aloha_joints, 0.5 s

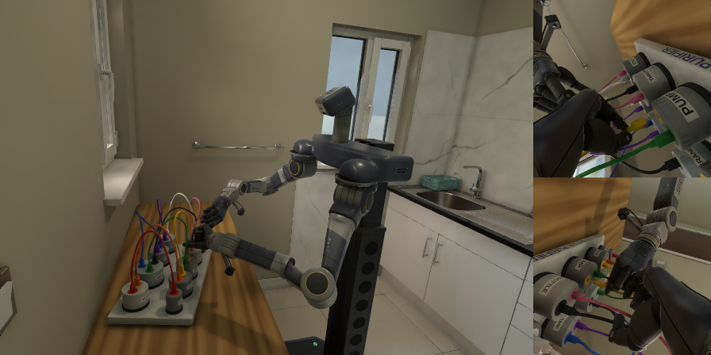R joints 67 57 -92 112 63 -32 -77, 532 -109 1012, 88 8 -47, -9 100 0, 15, tips 17 26 106, 17 69 108, 6 44 74, -10 40 66, -21 39 60. L joints 37 49 -83 86 95 -24 -131, 581 -43 971, 88 -40 -28, 42 91 3, 0, tips 15 -38 125, 17 -51 125, 7 -45 63, -10 -43 56, -22 -42 51. Torso joints 601. Base. Camera 599 985 1504, -27 -93 -26, -96 27 6
[0.649, 0.847, -1.440, 1.493, 1.664, -0.424, -2.281, 0.00, 0.015, -0.038, 0.125, 0.017, -0.051, 0.125, 0.007, -0.045, 0.063, -0.010, -0.043, 0.056, -0.022, -0.042, 0.051, 1.166, 0.999, -1.604, 1.956, 1.103, -0.562, -1.346, 0.16, 0.017, 0.026, 0.106, 0.017, 0.069, 0.108, 0.006, 0.044, 0.074, -0.010, 0.040, 0.066, -0.021, 0.039, 0.060, 0.601, 0.000, 0.000, 0.000]

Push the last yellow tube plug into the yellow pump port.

[0.662, 0.763, -1.414, 1.479, 1.720, -0.414, -2.471, 0.00, 0.016, -0.051, 0.120, 0.019, -0.039, 0.121, 0.007, -0.045, 0.063, -0.011, -0.043, 0.056, -0.021, -0.041, 0.051, 1.166, 0.999, -1.603, 1.956, 1.103, -0.562, -1.346, 0.16, 0.017, 0.025, 0.107, 0.017, 0.068, 0.107, 0.006, 0.043, 0.074, -0.010, 0.041, 0.065, -0.021, 0.039, 0.060, 0.601, 0.000, 0.000, 0.000]
